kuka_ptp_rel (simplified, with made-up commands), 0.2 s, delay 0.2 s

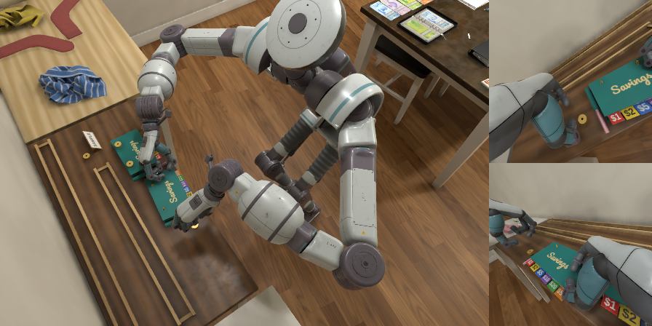R joints 78 63 -47 123 79 -47 46, 645 -118 23, -18 62 -77, 96 29 1, 8, tips 26 39 132, 27 78 135, 9 55 93. L joints 111 51 -73 129 50 -88 70, 676 119 61, 1 0 -100, -100 7 -1, 20, tips 24 -30 133, 25 -87 135, 9 -54 93. Torso joints 275. Camera 874 633 1218, -34 -43 -83, -80 60 1

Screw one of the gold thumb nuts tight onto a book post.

R: GRIP(9.7)
R: SET_index({index_x -1.1, index_y 0.9, index_z 0.1})
L: PTP_REL {A1 -0.91, A2 -0.20, A3 -0.39, A4 -0.05, A5 -1.17, A6 0.37, A7 0.30}
L: GRIP(20.4)
